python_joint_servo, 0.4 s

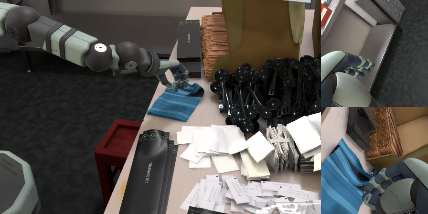R joints 127 77 -30 30 -45 -29 -51, 373 -796 52, 20 -34 -92, 98 4 20, 0, tips 13 36 102, 17 48 104, 3 49 105, -11 52 102. L joints 142 -5 47 89 46 -15 5, 552 -14 171, 0 0 -100, -100 0 0, 81, tips 13 10 103, 18 -89 104, 3 -89 105, -11 -90 102. Torso joints 574. Camera -459 -1480 725, 61 55 -56, 63 -77 -7
right.servo_j([2.223, 1.337, -0.527, 0.521, -0.785, -0.510, -0.882])
right.gripper.move(0.000)
right.move_thumb(0.013, 0.036, 0.102)
right.move_index(0.017, 0.048, 0.104)
right.move_middle(0.003, 0.049, 0.105)
right.move_ring(-0.011, 0.052, 0.102)
left.servo_j([2.475, -0.088, 0.818, 1.559, 0.797, -0.265, 0.084])
left.gripper.move(0.081)
left.move_thumb(0.013, 0.010, 0.103)
left.move_index(0.018, -0.089, 0.104)
left.move_middle(0.003, -0.089, 0.105)
left.move_ring(-0.011, -0.090, 0.102)
torso.move(0.574)

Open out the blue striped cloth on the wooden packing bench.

right.servo_j([2.190, 1.395, -0.426, 0.501, -0.766, -0.527, -0.998])
right.gripper.move(0.010)
right.move_thumb(0.012, 0.028, 0.105)
right.move_index(0.017, 0.051, 0.106)
right.move_middle(0.003, 0.050, 0.105)
